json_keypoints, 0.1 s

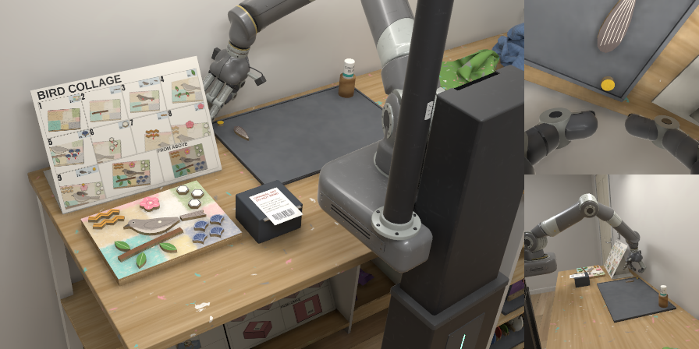R 746 16 75, 20 18 -96, -37 92 9, 25, tips 0 -25 157, 30 115 165, 0 23 160, -30 125 157. Base. Camera -720 960 1136, 64 -48 -60, -58 -81 3
{"arm": {"points": [721.9, -6.1, 190.0, 754.7, -5.1, 72.4, 737.8, 36.4, 76.7], "thumb": [0.0, -25.4, 157.4], "index": [30.3, 115.3, 164.9], "middle": [0.0, 22.9, 159.8], "ring": [-30.3, 124.7, 157.0]}, "base": [0.0, 0.0, 0.000]}

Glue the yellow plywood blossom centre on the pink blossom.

{"arm": {"points": [721.1, -6.6, 168.5, 755.8, -3.5, 51.5, 738.4, 37.5, 56.0], "thumb": [0.0, -25.7, 157.3], "index": [30.3, 121.3, 159.5], "middle": [0.0, 22.3, 159.5], "ring": [-30.3, 124.8, 156.9]}, "base": [0.2, 0.0, 0.000]}
